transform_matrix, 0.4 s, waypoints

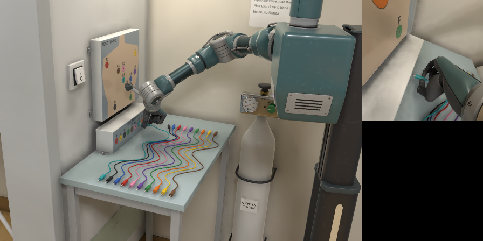R 535 -446 31, 28 -9 -95, -29 -96 1, 1, tips 18 35 106, 19 56 107, 7 45 63, -10 43 56, -22 41 51. Base. Camera 222 1074 656, 11 -93 -36, -99 -13 4
matrix: 0.914 -0.289 0.283 0.535 -0.274 -0.957 -0.093 -0.446 0.298 0.007 -0.955 0.031; gripper: 0.001; thumb: 0.018 0.035 0.106; index: 0.019 0.056 0.107; middle: 0.007 0.045 0.063; ring: -0.010 0.043 0.056; little: -0.022 0.041 0.051
base: 0.000 0.000 0.000

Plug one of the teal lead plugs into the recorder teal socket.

matrix: 0.914 -0.288 0.284 0.539 -0.273 -0.957 -0.093 -0.445 0.299 0.007 -0.954 0.034; gripper: 0.000; thumb: 0.019 0.041 0.103; index: 0.020 0.049 0.104; little: -0.021 0.041 0.052
